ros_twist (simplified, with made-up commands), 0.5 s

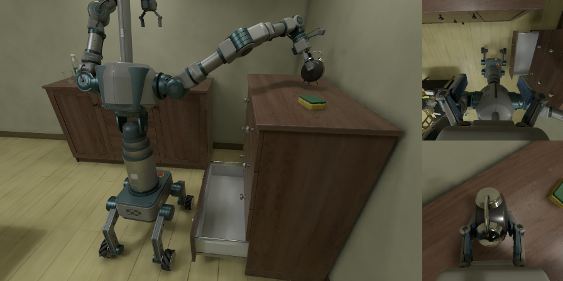R 266 -862 1055, -30 -49 -82, -89 46 5, 50. L 452 29 1227, 0 0 -100, 0 -100 0, 96. Base. Camera -843 -572 1240, 85 16 -50, 18 -98 -1

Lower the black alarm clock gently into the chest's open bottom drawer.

right_twist: {linear: {x: 0.001, y: 0.002, z: 0.038}, angular: {x: 0.00, y: 0.00, z: 0.00}}
right_gripper: {position: 0.038}
left_twist: {linear: {x: 0.000, y: 0.000, z: 0.000}, angular: {x: 0.00, y: 0.00, z: 0.00}}
left_gripper: {position: 0.096}
cmd_vel: {linear: {x: 0.000, y: 0.000}, angular: {z: 0.000}}
